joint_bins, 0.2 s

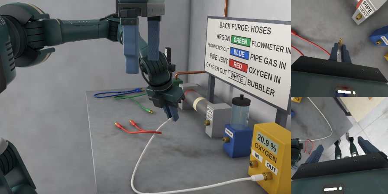R joints 118 8 -96 68 -63 98 -119, 483 -2 1201, 0 0 -100, 0 -100 0, 110. L joints 94 60 -110 109 -117 86 118, 463 367 950, 19 41 -89, 90 -43 -1, 12. Torso joints 437. Base. Camera 630 -464 1288, -28 91 -31, 95 30 0

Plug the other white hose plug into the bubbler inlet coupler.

128 128 128 129 128 128 128 255 125 111 130 114 122 111 97 0 129 128 128 128
